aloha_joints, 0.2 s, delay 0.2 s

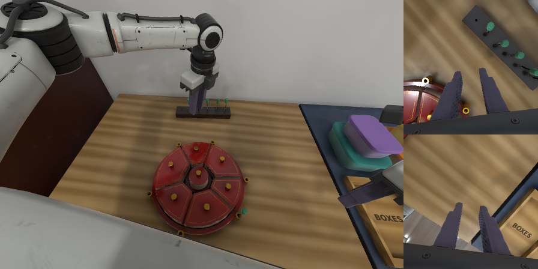R joints 88 74 -81 132 -86 96 21, 332 -290 909, 0 0 -100, 60 -80 0, 30. L joints 98 21 -103 74 92 -87 -62, 560 148 884, 6 15 -99, 91 -42 -1, 31. Torso joints 311. Base. Head 14 52. Camera 143 19 1273, 60 15 -78, 25 -97 0
[1.713, 0.359, -1.792, 1.290, 1.607, -1.525, -1.087, 0.24, 1.543, 1.286, -1.413, 2.297, -1.493, 1.672, 0.365, 0.24, 0.311, 0.000, 0.000, 0.000, 0.251, 0.900]

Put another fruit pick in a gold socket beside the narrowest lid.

[1.669, 0.271, -1.791, 0.884, 1.572, -1.501, -1.472, 0.24, 1.542, 1.286, -1.414, 2.297, -1.494, 1.670, 0.365, 0.24, 0.311, 0.000, 0.000, 0.000, 0.252, 0.900]
